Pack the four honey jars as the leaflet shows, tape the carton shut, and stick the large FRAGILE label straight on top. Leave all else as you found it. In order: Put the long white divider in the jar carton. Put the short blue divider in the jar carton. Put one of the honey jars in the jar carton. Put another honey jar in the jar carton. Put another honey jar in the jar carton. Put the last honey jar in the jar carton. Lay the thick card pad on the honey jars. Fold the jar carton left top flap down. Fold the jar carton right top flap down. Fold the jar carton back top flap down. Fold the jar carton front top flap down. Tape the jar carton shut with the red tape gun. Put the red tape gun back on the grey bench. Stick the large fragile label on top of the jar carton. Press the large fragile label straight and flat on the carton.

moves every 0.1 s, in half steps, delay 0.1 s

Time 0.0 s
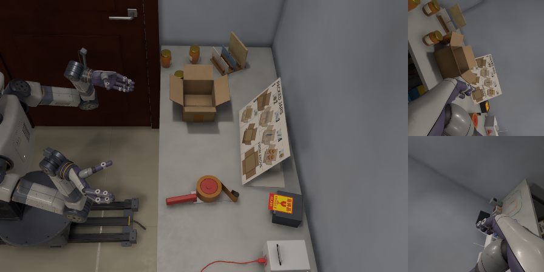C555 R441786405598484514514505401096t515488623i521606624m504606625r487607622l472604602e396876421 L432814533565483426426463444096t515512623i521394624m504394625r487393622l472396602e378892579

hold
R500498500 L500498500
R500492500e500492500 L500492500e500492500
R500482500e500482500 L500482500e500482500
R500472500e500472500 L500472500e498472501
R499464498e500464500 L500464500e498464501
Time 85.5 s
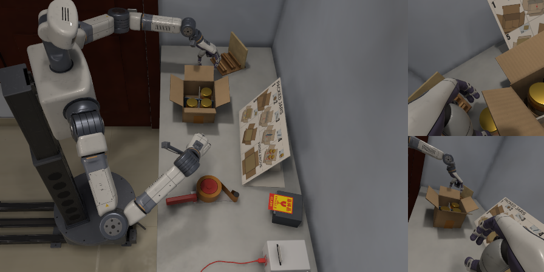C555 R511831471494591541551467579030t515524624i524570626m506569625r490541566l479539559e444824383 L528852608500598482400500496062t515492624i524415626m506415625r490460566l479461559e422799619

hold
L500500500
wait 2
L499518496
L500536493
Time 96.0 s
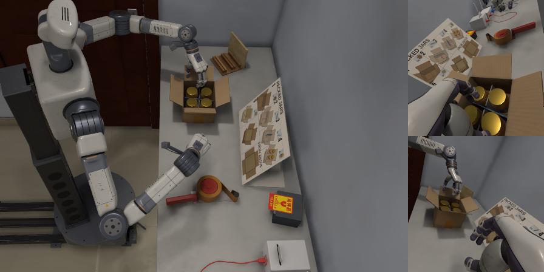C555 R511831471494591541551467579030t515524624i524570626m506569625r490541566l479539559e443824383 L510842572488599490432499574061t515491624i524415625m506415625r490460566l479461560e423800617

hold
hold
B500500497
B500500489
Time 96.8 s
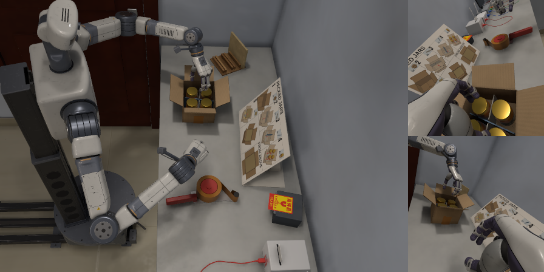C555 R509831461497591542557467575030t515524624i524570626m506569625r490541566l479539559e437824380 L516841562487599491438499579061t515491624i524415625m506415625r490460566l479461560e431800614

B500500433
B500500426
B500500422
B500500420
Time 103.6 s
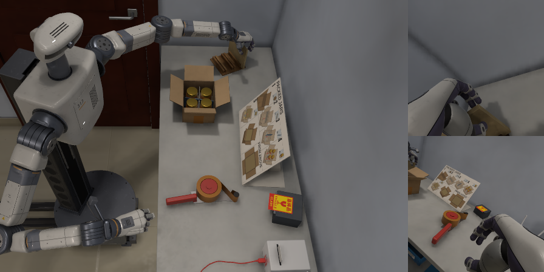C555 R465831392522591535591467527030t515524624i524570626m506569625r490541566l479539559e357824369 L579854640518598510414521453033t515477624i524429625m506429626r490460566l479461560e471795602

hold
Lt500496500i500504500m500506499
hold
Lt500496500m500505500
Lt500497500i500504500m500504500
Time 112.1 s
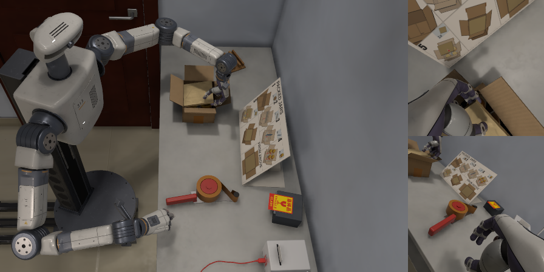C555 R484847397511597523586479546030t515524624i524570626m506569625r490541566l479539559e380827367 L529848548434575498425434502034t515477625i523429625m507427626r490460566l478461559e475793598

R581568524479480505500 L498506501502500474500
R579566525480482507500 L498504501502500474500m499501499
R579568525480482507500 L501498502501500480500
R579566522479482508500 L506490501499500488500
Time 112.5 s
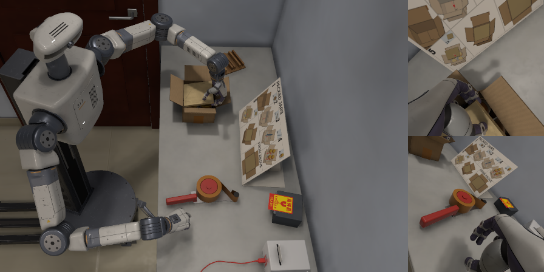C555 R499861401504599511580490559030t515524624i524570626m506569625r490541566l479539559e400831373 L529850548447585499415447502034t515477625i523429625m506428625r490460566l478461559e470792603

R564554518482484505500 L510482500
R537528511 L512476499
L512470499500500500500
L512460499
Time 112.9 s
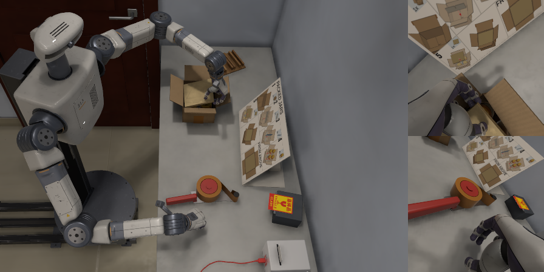C555 R511871404499600500574501567030t515524624i524570626m506569625r490541566l479539559e415830380 L531846548452588499412452502034t515477625i523429625m506428625r490460566l478461559e470791604

L512448499
L514436500
L516428498
L517428496e520478486
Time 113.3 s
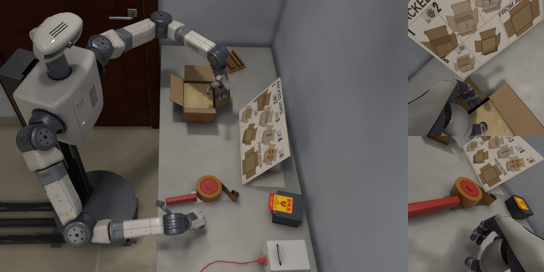C555 R511871404500600500574500567030t515524624i524570626m506569625r490541566l479539559e415830380 L534836548452588499412452502034t515477625i523429625m506428625r490460566l479461559e472788602

L517436486500504500500e522482482
L518448473499514498500e525484477
L519466457498524497500e531494468
L520480445498534497500
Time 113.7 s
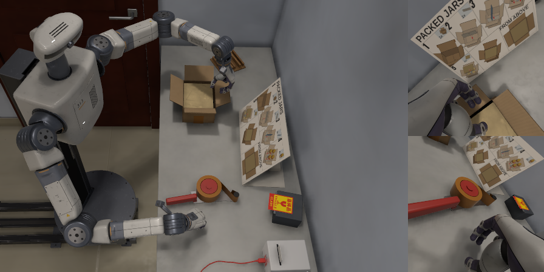C555 R511871404500600500574500567030t515524624i524570626m506569625r490541566l479539559e415830380 L537825546453588500412453505034t515477625i523429625m506428625r490460566l478461559e476786600

L522492433498538497500
L521498429497540495500
L520508427495542496500
L517516434495542496500
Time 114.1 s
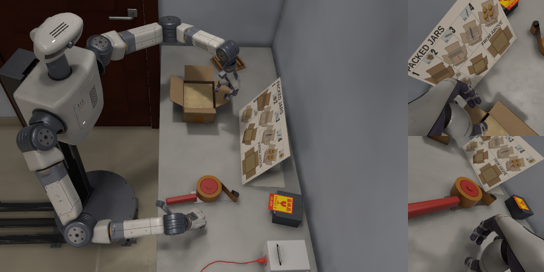C555 R511871404500600500574500567030t515524624i524570626m506569625r490541566l479539559e415831380 L541822534456589509415455527034t515477625i523429625m506428625r490460566l479461559e482786591

L516524440497540495500
L514532444497540495500
L514538446495540493500
L513546452495540496500
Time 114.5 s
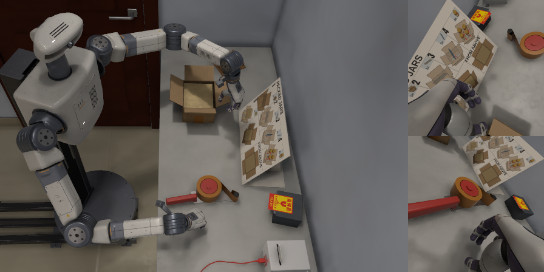C555 R511871404500600500574500567030t515524624i524570626m506569625r490541566l479539559e415831380 L544826522462591519425458551034t515477625i523429625m506428625r490460566l479461559e488789583

L512552455497540495500
L512558458497540495500
L510562459495542493500
L508562463495540496500
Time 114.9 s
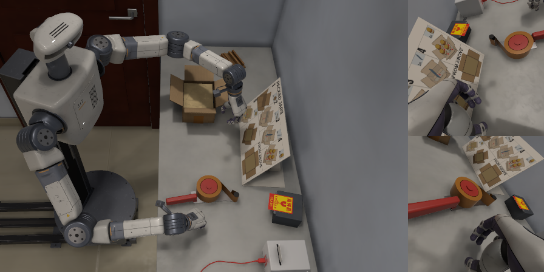C555 R511871404500600500574500567030t515524624i524570626m506569625r490541566l479539559e415831380 L547836513471592526440462570034t515477625i523429625m506428625r490460566l479461559e490794575

L508564463495540496500
L508566463495540496500e506522464
L508566463495542493500
L508566463495542493500
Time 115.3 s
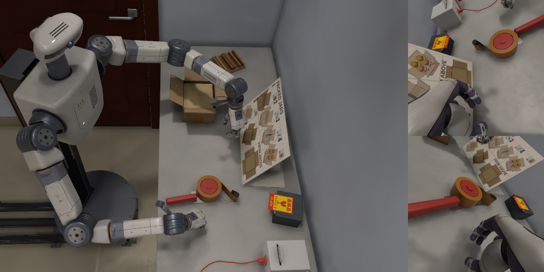C555 R511871404500600500574500567030t515524624i524570626m506569625r490541566l479539559e415830380 L549849506481594529461465585034t515477625i523429625m506428625r490460566l479461559e491799569

L508566463497542495500
L509566464497540495500
L509566464497540495500
L509564464497540495500
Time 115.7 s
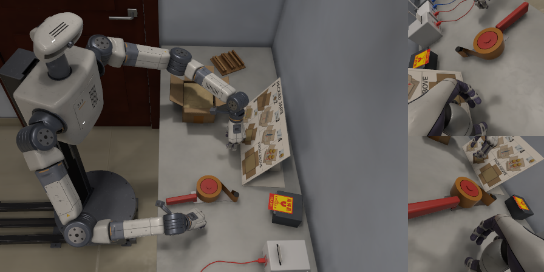C555 R511871404500600500574500567030t515524624i524570626m506569625r490541566l479539559e415830380 L551862499492595531485469594034t515477625i523429625m506428625r490460566l479461559e492804559

L506552471497534495500
L503528483
L502508496499506498500
R498500501
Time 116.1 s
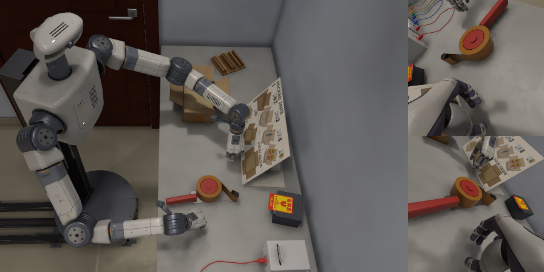C555 R511871404500600500574500567030t515524624i524570626m506569625r490541566l479539559e415830380 L553872493501596529505471595034t515477625i523429625m506428625r490460566l479461559e492807550

hold
L500498500
R502494499 L500492500e502490503
R500480500e500484503 L500480500e502478503
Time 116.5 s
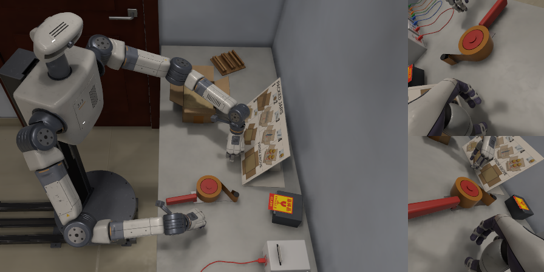C555 R511871404500600500574500567030t515524624i524570626m506569625r490541566l479539559e415830380 L553872493502596529505471596034t515477625i523429625m506428625r490460566l479461559e493807550

R500464500e500468503 L500464500e501464502
R498452501e501456502 L498452501e501454502
R500442500e502450499 L498442501e501448504
R500444500e502450499 L500446500e501450502
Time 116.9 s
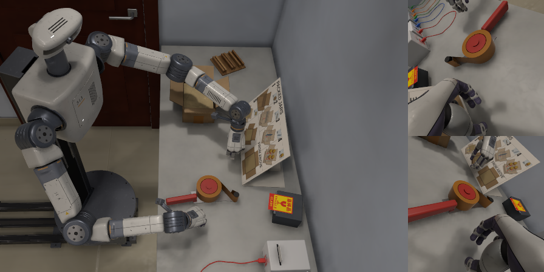C555 R511865404500600500574500567030t515524624i524570626m506569625r490541566l479539559e415825380 L553865493502596529505471596034t515477625i523429625m506428625r490460566l479461559e493801551

R500448500e502452499 L500448500e500452500
R500454500e500454500 L500454500e500454500
R500454500e500454500 L500454500e500454500
R500454500e500454500 L500456500e500454500
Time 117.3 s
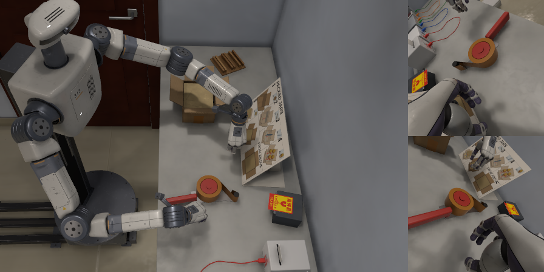C555 R511854404500600500574500567030t515524624i524570626m506569625r490541566l479539559e415816380 L553855493502596529505471596034t515477625i523429625m506428625r490460566l479461559e493791551

R500456500e500454500 L500456500e500456500
R500458500e500456500 L500458500e500456500
R500456500e500456500 L500458500e500456500
R500456500e500456500 L500456500e500456500
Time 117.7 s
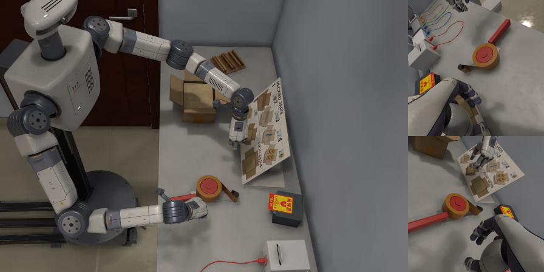C555 R511846404500600500574500567030t515524624i524570626m506569625r490541566l479539559e415807380 L553846493502596529505471596034t515477625i523429625m506428625r490460566l479461559e493783551

R500456500e500456500 L500456500e500456500
R500462500e500456503 L500460500e499458498
R500472500e500460503 L500472500e498462497
R500486500e500476503 L500484500
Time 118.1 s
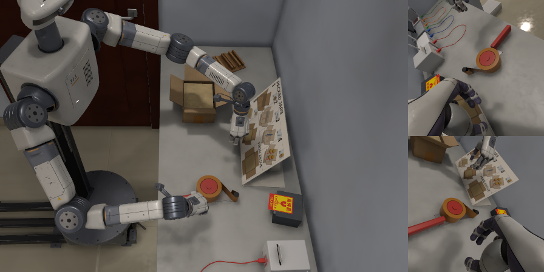C555 R511837404500600500574500567030t515524624i524570626m506569625r490541566l479539559e415799380 L553838493502596529505471596034t515477625i523429625m506428625r490460566l479461559e493774551

R500496500
hold
hold
hold
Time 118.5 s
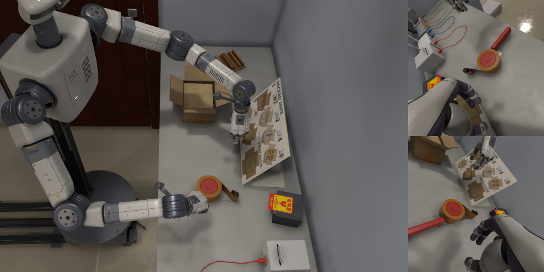C555 R511836404500600500574500567030t515524624i524570626m506569625r490541566l479539559e415796381 L553836493501596529505471595034t515477625i523429625m506428625r490460566l479461559e493771551

hold
B500500502
L500500500 B500500509
B499500519
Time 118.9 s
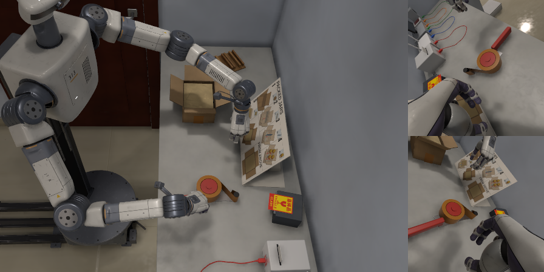C555 R511835404500600500574500567030t515524624i524570626m506569625r490541566l479539559e415796381 L553836494501596529504471596034t515477625i523429625m506428625r490460566l479461559e493771551

B499500531
B498499542
B498499552
B498500560
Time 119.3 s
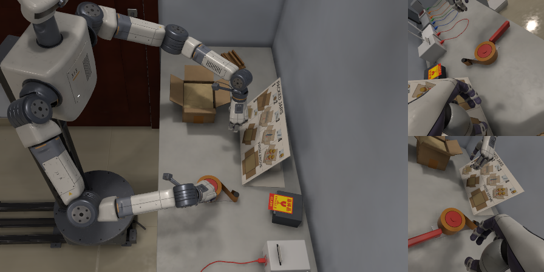C555 R519835417500600500567500574030t515524624i524570626m506569625r490541566l479539559e423795384 L551836511499596529495471595034t515477625i523429625m506428625r490460566l479461559e487771560

B498500567
B497499573
B496499578
B496500581
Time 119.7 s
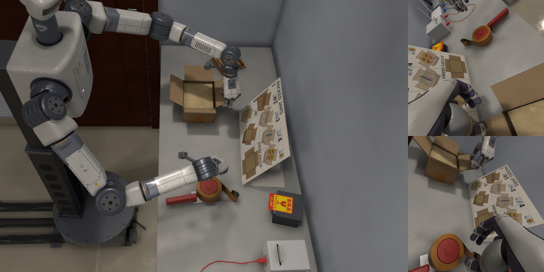C555 R530836446500600500551500586030t515524624i524570626m506569625r490541566l479539559e442795394 L544836544493596528476471593034t515477625i523429625m506428625r490460566l479461559e472771579

B497500583
B497500583
B497500581
B497501578
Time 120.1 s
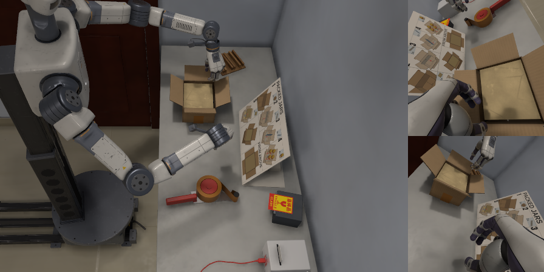C555 R536835484500600500529500596030t515524624i524570626m506569625r490541566l479539559e463795411 L525836582486596526455471584034t515477625i523429625m506428625r490460566l479461559e448771598

B497501572
B497501567
B498501560
B498500550
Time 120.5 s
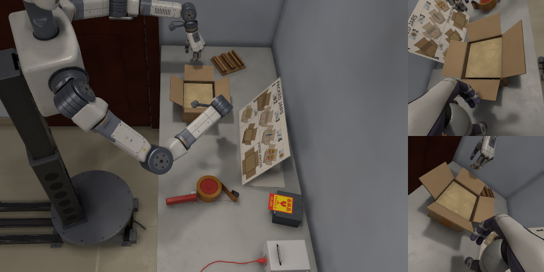C555 R533835516500600500509500600030t515524624i524570626m506569625r490541566l479539559e477795432 L502836611481596522438471573034t515477625i523429625m506428625r490460566l479461559e422771611

B498500540
B499501530
B500501519
B500500509
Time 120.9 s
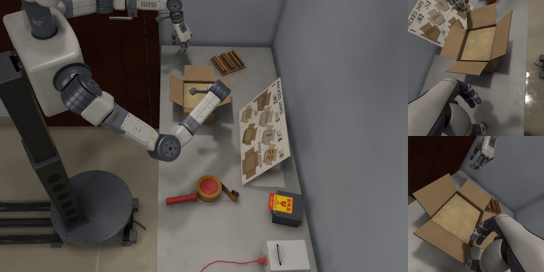C555 R529835533500600500498500600030t515524624i524570626m506569625r490541566l479539559e483795444 L488836623479596520431471566034t515477625i523429625m506428625r490460566l479461559e407771616

hold
hold
hold
hold
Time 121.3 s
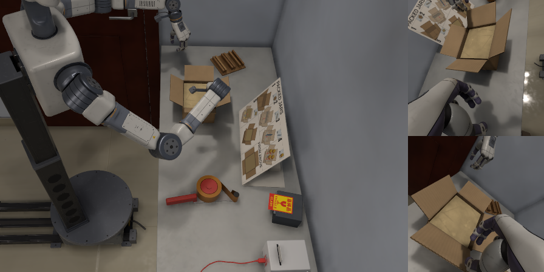C555 R529835534500600500497500600030t515524624i524570626m506569625r490541566l479539559e484795446 L488836624479596520430471566034t515477625i523429625m506428625r490460566l479461559e405771616

hold
Lt501500500i501499501
Lt515493500i501488501m501495502r500500501
Lt541475492i502467498m501475504r499500517l500501506
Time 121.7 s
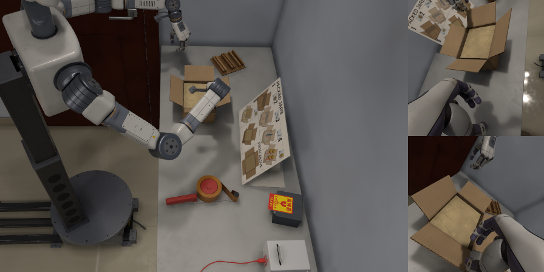C555 R528835535500600500497500600030t515524624i524570626m506569625r490541566l479539559e484795446 L487836624479596520430471566034t515477625i524428625m506428625r490460566l479461559e405771616

Lt551454476i502446485m500453499r496474548l497493530
Lt537440461i502443473m498437485r492422547l487459544
Lt502439454i501463478m498449480r493402517l478424524
Lt488460469i500484488r496423488l483428500
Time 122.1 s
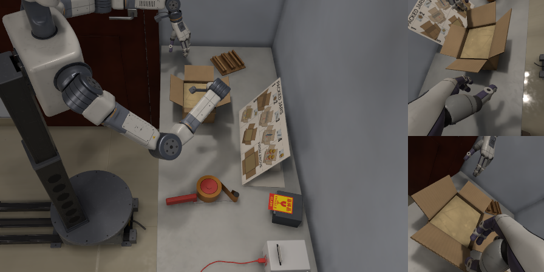C555 R529835534500600500497500600030t515524624i524570626m506569625r490541566l479539559e484795446 L487836624479596520430471566041t572426597i526369608m505371621r485414621l470442600e405771616

Lt488482486i500493493m499489491l493456484
Lt494494496m500491491r500490491l500484487
Lt496498500m500493493r500494494l501493494
Rt500497501i500505501m500502501r500499501 Lt497499501m500495495l501496496
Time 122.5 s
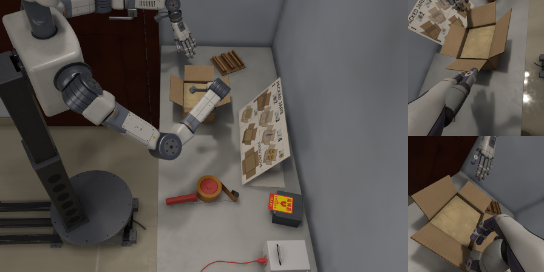C555 R529835534500600500497500600030t515524624i524570626m506569625r490541566l479539559e484795446 L487836624479596520430471566029t558397574i526357598m504350605r483359601l459380588e405771616

Rt500486502i500517502m500512502r500496511l501498505 Lt500501501l501498498
Rt500474501i498525501m499520502r498511540l501500525 Lt501500500
Rt500471499i498530498m498532500r496539553l497523546 Lt500499499l501501501
Rt500476497r497566541l491556540 Ll500501501
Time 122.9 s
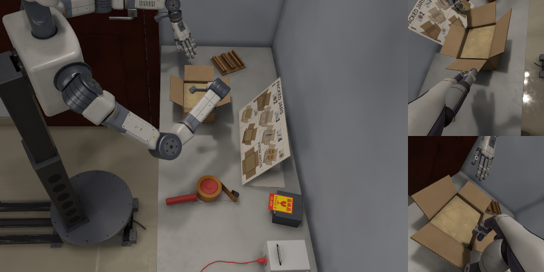C555 R529835534500600500497500600066t515506626i523590628m506584627r490540593l481537575e484795446 L487836624479596520430471566030t557397575i526357597m505347602r482355598l460379588e405771616

Ri499511497m499517498r499558517l491563518 Ll499498497
Rr501528501l495541499 Lt501500500l499496495
Rr501511498l500518493 Lt500501500
R500508500t500505501i500492501m500495499r500497499l502493503 L500506500t499500500
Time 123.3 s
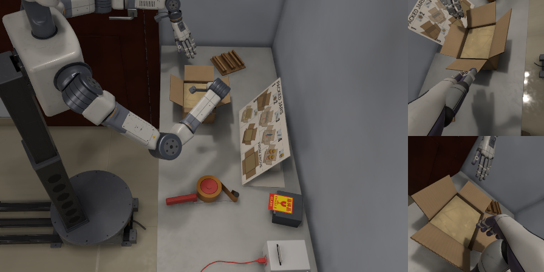C555 R529835534500600500497500600096t515488623i521605624m504606626r487603622l471599605e484795446 L487836624479596520430471566030t557396574i526357597m505347602r482355598l460380589e405771616

R499544498t500516501i500484501m500488499r500490499l501494503 L499538506t499500500
R497582495l501495502 L500572510
R497588495t500508500i500494500m499489500r500490500l500497501 L498582501t498499500
R499562496t500503500i500498500m499494500l500497501 L501564484500502500500
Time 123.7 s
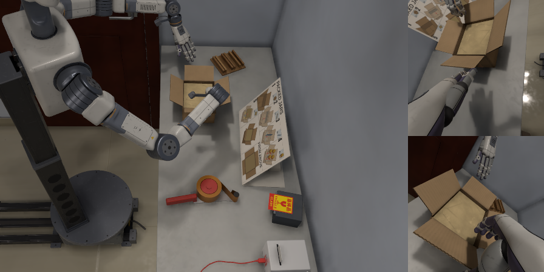C555 R528845534500600500497500600075t515502624i521590625m505595625r488594621l473594608e482798447 L487845625479596520430471566030t557397574i526357597m505347602r483355598l461379588e406774614

R500530500 L501516463t500499500
R498504504t500502500 L501472446
R497472527 L500448431
R497448551 L499454420
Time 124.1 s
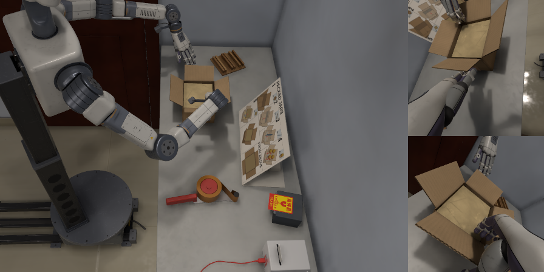C555 R528851534500600500497500600071t515504624i521590625m504590625r487590622l473589609e480800448 L488846618479596520431471566030t557396574i525357598m505347602r483355598l460379588e406777612

R499444574 L503476410t498499500i502499499e490498507
R500458586 L503498407
R499484592 L503526414t500500501i503499498
R497508590 L502548427t500500501i504498498
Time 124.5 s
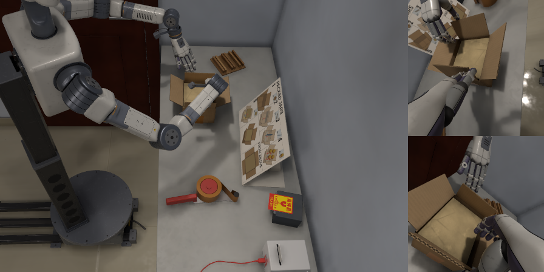C555 R528841548500600500497500600073t515502624i521590625m504590625r487590622l473589609e483797457 L488843601479596520431471566028t556396574i525358599m505347602r483355598l460379588e403777614

R498536580t500504500 L501560450t501500500i504498497
R497556566 L501558467i504497497
R499564540t500505501 L500542486i500499498l500501501
R501560522 L498516494501500502500t501500500i499498498l500498497
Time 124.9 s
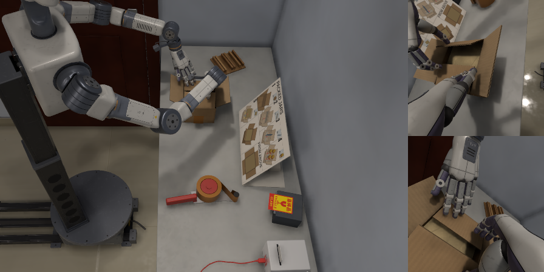C555 R527849564500600499497501600071t514503624i521590625m504590625r487590622l473589609e482794476 L488853592480596519430472566030t557396574i529356597m502346602r483355598l461379588e404783609

R502548506 L492484496500496500500t499500500i498499498m503500500
R502534499 L481460491499490498500
L462450485498480494500t500500501i499500500
Rm500500501 L447454476496472488500t498499500i500501501
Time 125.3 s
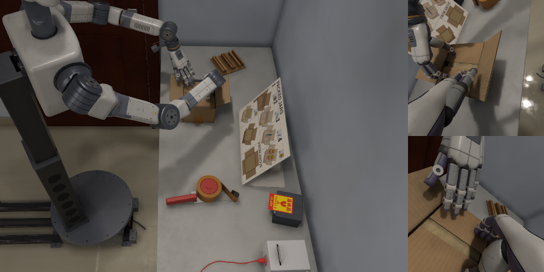C555 R527855565500600500497500600070t515505625i521590625m504590625r487590622l473589609e480794479 L485847589481597517425474561031t557396574i527355595m505346602r483355598l461379588e399782613

R500510497 L435468470494466485500t498499500m499500500
L430478464494464485500t499500500e409504535
L426488461492462486500
L425496460492462486500
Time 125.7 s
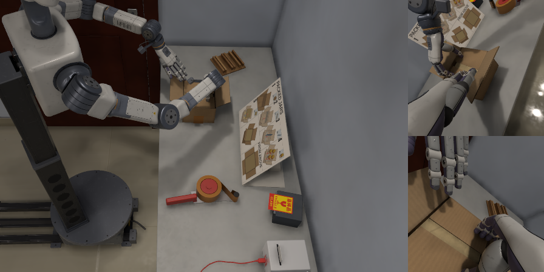C555 R527855565500600500497500600069t515505625i521589625m504589625r487590622l473589609e480794479 L473842584487598511412483545029t555396574i527357597m504346602r483355598l461379588e385783619

Rt500502500m501501501 L426504461492462486500
L428512460494464485500
L433524461494464485500
L437536463492464486500
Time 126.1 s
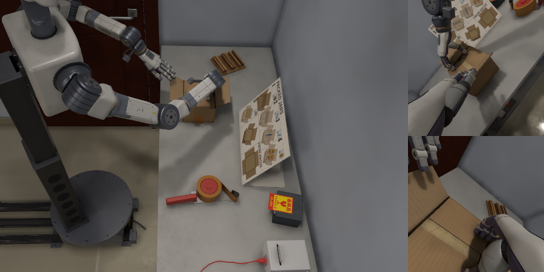C555 R527855565500600500497500600069t515504625i521589625m504589625r487590622l473589609e480794479 L457844575497600504402496520030t555396574i527357597m504346602r483355598l461379588e364788620

L446548469492464486500
L459556477495468486500
Rm500502501 L484562484497478492500
Rt500502499 L511558492499490496500
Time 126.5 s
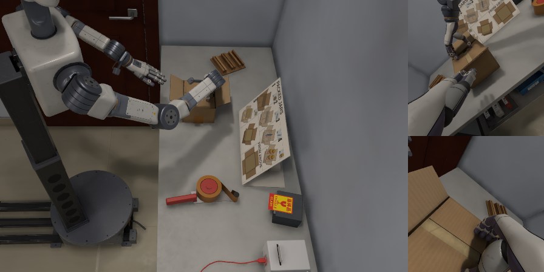C555 R527855565501600500497500600069t515505625i521589625m504589625r487590622l473589609e480794479 L449852570505600500400505500030t555396574i527357597m504346602r483355598l461379588e354795615

L540522498
L560482502
L578458503500500497500l500501501e568500503
L587468505500500497500l499498497
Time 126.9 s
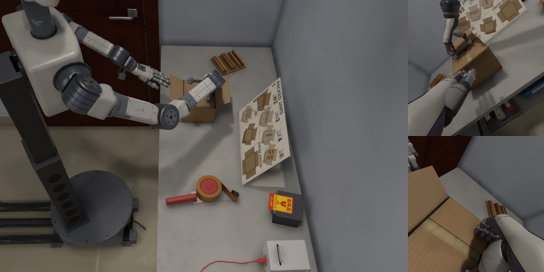C555 R527855565501600500497500600069t515504624i521589625m504589626r487590622l473589609e480794479 L457855569506600500400506497030t555396574i527357597m504347602r483355598l461379588e357799611

L594488505499500496500
Rt500501501 L596510504
L588532504499500496500m500497496
L578550503m500497496
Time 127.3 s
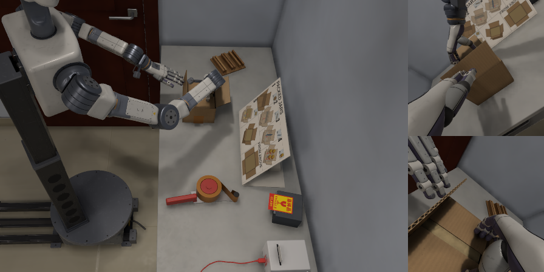C555 R527855565501600500497500600069t515505624i521589625m504589626r487590622l473589609e480794479 L474853569508600500400508497029t555396574i527357597m504349604r483355598l461379588e371801609

Rm500503500 L558558503500500497500
L543556502500500497500m500498498
L523540501m500499500
L508522501m500499500
